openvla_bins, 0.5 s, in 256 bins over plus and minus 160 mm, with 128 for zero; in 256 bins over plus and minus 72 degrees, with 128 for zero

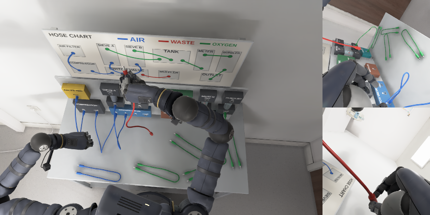R -104 -102 756, -39 -78 50, -92 36 -15, 0, tips 15 41 124, 15 63 125, 6 45 63, -10 43 56, -22 42 51. L -350 160 1107, 6 0 100, -99 -10 6, 19, tips 15 -23 124, 15 -71 125, 6 -43 74, -10 -40 66, -21 -39 59. Base. Camera 1442, -1 -42 -91

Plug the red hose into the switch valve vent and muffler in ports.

128 128 128 128 128 128 0 128 128 128 128 128 128 128 128 128 128 128 128 128 128 128 128 128 128 128 128 128 51 128 128 128 128 128 128 128 128 128 128 128 128 128 128 128 128 128 128
